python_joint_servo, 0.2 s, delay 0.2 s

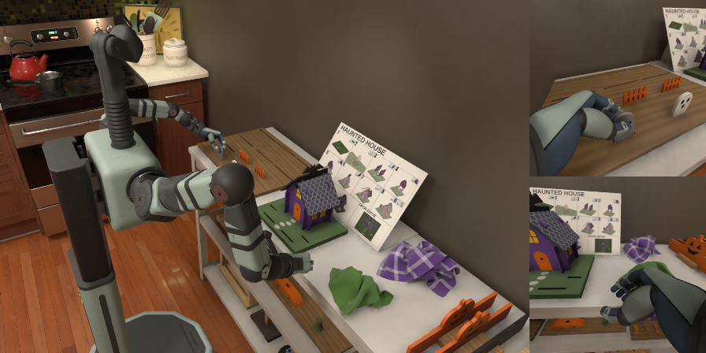R joints 153 47 -53 121 -53 1 -22, 400 -391 82, 30 64 -71, 91 -42 0, 28, tips 13 19 104, 18 59 106, 3 60 105, -10 60 102. L joints 72 80 93 89 26 -26 -54, 518 349 57, 0 -71 -70, -100 0 0, 2, tips 14 -33 104, 18 -48 105, 3 -48 104, -10 -55 103. Torso joints 726. Base. Camera -160 -1091 943, 45 71 -54, 85 -52 3
right.servo_j([2.674, 0.819, -0.924, 2.111, -0.932, 0.019, -0.385])
right.gripper.move(0.028)
right.move_thumb(0.013, 0.019, 0.104)
right.move_index(0.018, 0.059, 0.106)
right.move_middle(0.003, 0.060, 0.105)
right.move_ring(-0.010, 0.060, 0.102)
left.servo_j([1.264, 1.390, 1.627, 1.545, 0.458, -0.459, -0.951])
left.gripper.move(0.002)
left.move_thumb(0.014, -0.033, 0.104)
left.move_index(0.018, -0.048, 0.105)
left.move_middle(0.003, -0.048, 0.104)
left.move_ring(-0.010, -0.055, 0.103)
torso.move(0.726)
base.move(0.000, 0.000, 0.000)

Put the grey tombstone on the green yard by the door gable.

right.move_middle(0.004, 0.060, 0.105)
left.servo_j([1.270, 1.392, 1.628, 1.549, 0.465, -0.456, -0.948])
left.gripper.move(0.000)
left.move_thumb(0.013, -0.049, 0.098)
left.move_index(0.018, -0.043, 0.104)
left.move_middle(0.004, -0.041, 0.100)
